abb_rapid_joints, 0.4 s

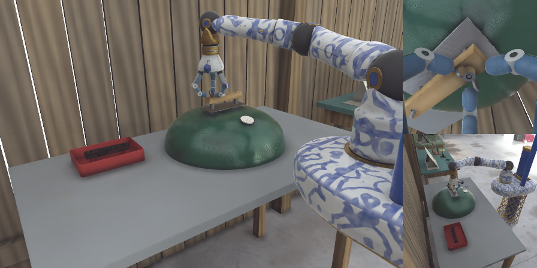R joints 26 82 95 59 95 -98 -163, 662 38 193, 1 0 -100, 96 29 0, 37, tips 0 -27 133, 23 13 132, -23 13 132. Torso joints 563. Base. Camera -259 693 481, 78 -51 -36, -56 -83 -3
MoveAbsJ [25.6,81.6,94.7,59.2,94.6,-98.2,-162.7], vmax, fine, tool0;
g_MoveTo 37.2;
Set_thumb [0.0,-26.8,132.6];
Set_index [22.6,13.1,132.4];
Set_middle [-23.3,13.5,132.4];
Set_torso [562.5];
Set_base [0.0,0.0,0.0];

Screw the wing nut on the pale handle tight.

MoveAbsJ [25.8,81.7,94.6,59.5,94.6,-98.0,-164.5], vmax, fine, tool0;
g_MoveTo 16.9;
Set_thumb [0.0,-19.0,132.1];
Set_index [16.1,9.0,132.5];
Set_middle [-16.7,9.9,132.4];
Set_base [0.0,-0.1,0.0];
